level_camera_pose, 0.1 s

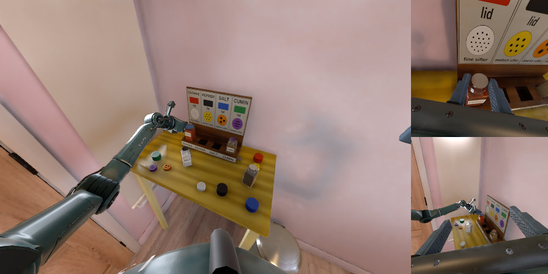R 281 77 159, -67 7 74, 70 -28 66, 110. L -91 403 616, 56 52 65, 75 0 -66, 36. Base. Camera 1444, 0 62 79, 100 0 0
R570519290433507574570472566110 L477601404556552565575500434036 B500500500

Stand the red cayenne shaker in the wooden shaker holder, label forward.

L477604404556552565575500434000
